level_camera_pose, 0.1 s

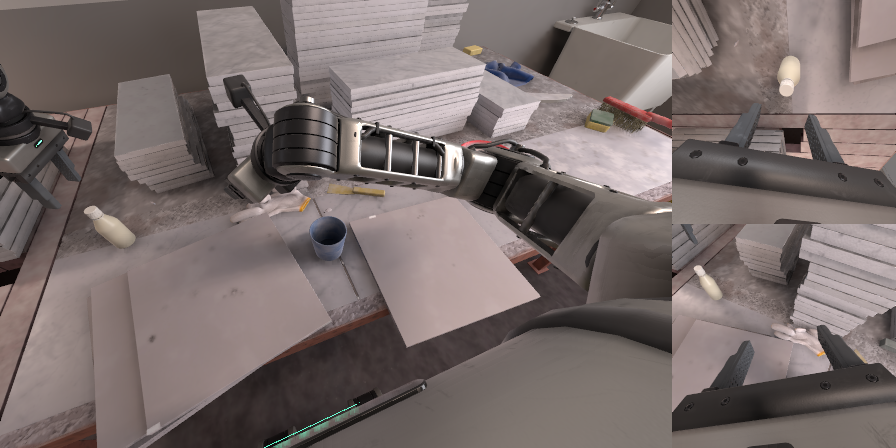R -141 281 334, -53 64 56, 58 -21 79, 84. L -508 331 345, -24 97 4, 5 5 -100, 59. Base. Head -21 52. Camera 1311, 0 78 62, 100 0 0
R465570333447564556558479579084 L373583336476597504505505400059 B500500500 E500500

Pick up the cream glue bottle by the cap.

L373584337486599498530502405059
